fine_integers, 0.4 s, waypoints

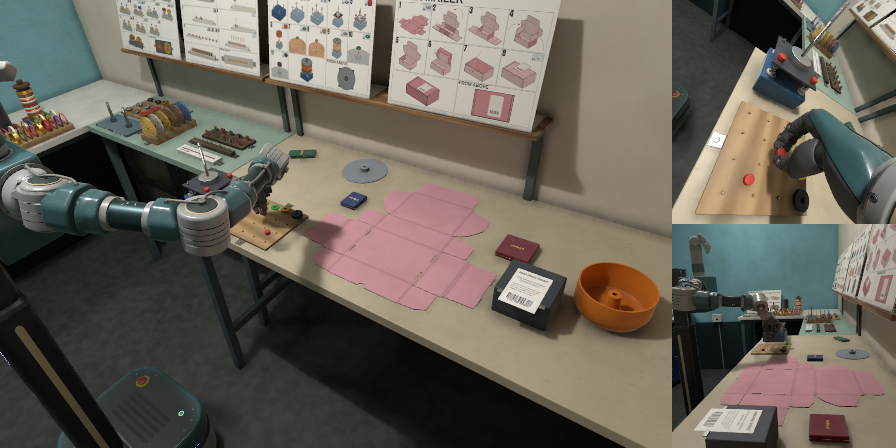R 527 -260 61, 1 0 -100, 26 97 0, 7, tips 15 35 125, 24 55 126, 6 59 125, -10 41 58, -21 40 53. Base. Camera -198 -1174 834, 60 53 -60, 60 -79 -9
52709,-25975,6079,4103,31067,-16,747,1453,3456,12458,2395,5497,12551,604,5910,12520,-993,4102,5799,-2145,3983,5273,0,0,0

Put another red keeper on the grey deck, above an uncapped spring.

53516,-20759,12849,3390,31167,11,0,1556,4451,12132,2292,5082,12393,604,5415,12322,-991,4229,5612,-2128,4057,5199,4,-14,-1
